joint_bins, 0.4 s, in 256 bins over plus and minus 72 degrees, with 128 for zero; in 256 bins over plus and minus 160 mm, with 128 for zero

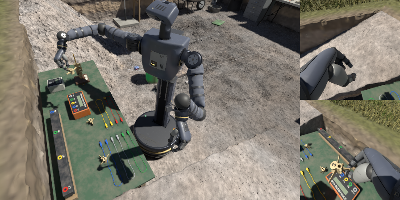R joints 91 102 -86 86 -58 63 170, 426 -563 1123, 4 45 -89, 100 -7 1, 0, tips 15 39 124, 16 54 125, 7 45 63, -10 43 56, -22 41 51. L joints 41 28 -9 110 9 -108 78, 607 330 1128, 44 -26 -86, -46 -89 3, 8, tips 15 -30 124, 16 -63 125, 6 -44 74, -10 -40 66, -21 -39 60. Torso joints 761. Base. Camera 992 396 1831, -62 -31 -72, -48 87 4

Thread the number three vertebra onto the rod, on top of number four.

81 138 157 131 143 109 129 0 128 128 128 128 128 128 128 128 128 128 128 128 128 128 128 128 128 128 128 128 128 128 22 128 128 128 128 128 128 128 128 128 128 128 128 128 128 128 129 128 128 128
